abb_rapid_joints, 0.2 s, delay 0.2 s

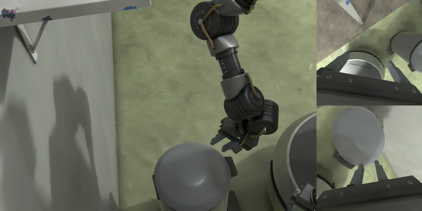R joints 21 39 -78 94 -46 -83 97, 320 -356 463, 27 -49 -83, 27 -79 55, 32. L joints 11 -8 -36 77 -27 -91 64, 386 -23 506, 0 0 -100, 0 -100 0, 110. Torso joints 617. Camera 875 -9 1586, -40 -43 -81, -63 77 -9
T_ROB_R: MoveAbsJ [21.2,39.1,-77.8,94.1,-46.0,-83.1,96.6], vmax, fine, tool0;
T_ROB_R: g_MoveTo 32.1;
T_ROB_L: MoveAbsJ [11.1,-8.5,-35.9,76.7,-27.3,-90.7,64.0], vmax, fine, tool0;
T_ROB_L: g_MoveTo 110.0;
Set_torso [617.1];

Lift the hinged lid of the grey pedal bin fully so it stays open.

T_ROB_R: MoveAbsJ [24.1,24.1,-98.2,79.8,-38.3,-95.4,99.5], vmax, fine, tool0;
T_ROB_L: MoveAbsJ [11.1,-8.5,-35.9,76.6,-27.3,-90.6,64.0], vmax, fine, tool0;
